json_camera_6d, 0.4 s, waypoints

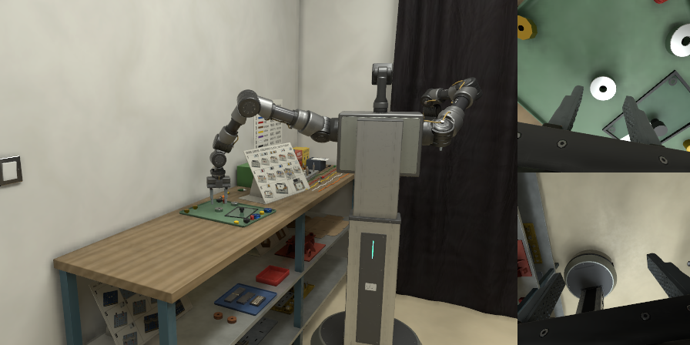R 949 -136 2379, 0 98 20, 96 5 -26, 110. L -192 140 2063, 0 98 21, 99 -4 17, 54. Base. Camera 612, 0 -98 -20
{"right": {"position": [0.949, -0.136, 2.379], "rotation": [0.268, -0.197, 0.943, 0.963, 0.053, -0.263], "gripper": 0.110}, "left": {"position": [-0.192, 0.140, 2.063], "rotation": [-0.170, -0.203, 0.964, 0.985, -0.038, 0.165], "gripper": 0.054}, "base": [0.000, 0.000, 0.000]}

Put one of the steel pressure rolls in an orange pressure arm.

{"right": {"position": [0.949, -0.136, 2.379], "rotation": [0.268, -0.197, 0.943, 0.963, 0.053, -0.263], "gripper": 0.110}, "left": {"position": [-0.192, 0.171, 2.069], "rotation": [-0.175, -0.199, 0.964, 0.985, -0.043, 0.170], "gripper": 0.054}, "base": [0.000, 0.000, 0.000]}
